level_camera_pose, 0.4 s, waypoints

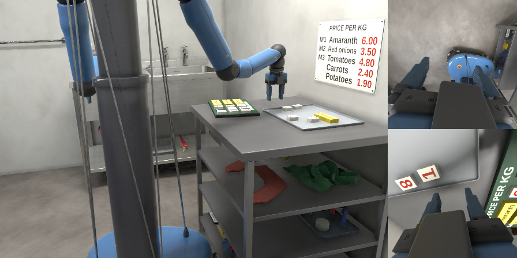R 393 330 1548, 1 99 12, -98 4 -20, 53. L -507 334 1621, 0 100 0, 100 0 -5, 94. Base. Camera 1216, -1 30 95, 100 3 0
R598583637501599512402504480053 L373583655500600500600500495094 B500500500

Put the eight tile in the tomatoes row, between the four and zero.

R626585635512598486405507470053
